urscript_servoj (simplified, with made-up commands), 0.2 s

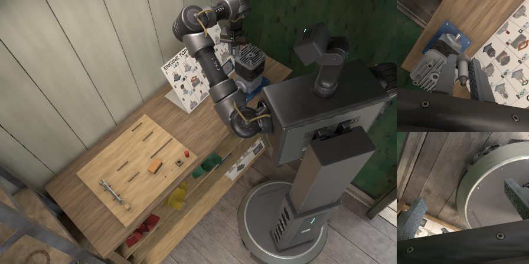R joints 17 28 -123 57 0 -25 -136, 107 -322 537, 0 0 -100, -97 26 0, 110. L joints 121 16 -114 99 -71 28 138, 523 133 1227, -1 0 -100, 55 83 0, 20. Torso joints 890. Base. Camera -494 492 2332, 52 -7 -85, -28 -96 -9
right: servoj([0.2964, 0.4849, -2.1419, 1.0019, -0.0067, -0.4405, -2.3781])
right: rq_move(0)
left: servoj([2.1184, 0.2738, -1.9880, 1.7291, -1.2336, 0.4838, 2.4113])
left: rq_move(209)
set_torso([0.890])
set_base([0.000, 0.000, 0.0000])

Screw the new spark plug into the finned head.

right: servoj([0.2976, 0.4859, -2.1419, 1.0048, -0.0078, -0.4422, -2.3781])
left: servoj([2.1079, 0.1058, -2.0296, 1.4764, -1.2242, 0.5658, 2.5157])
left: rq_move(218)
set_base([0.000, 0.000, -0.0001])
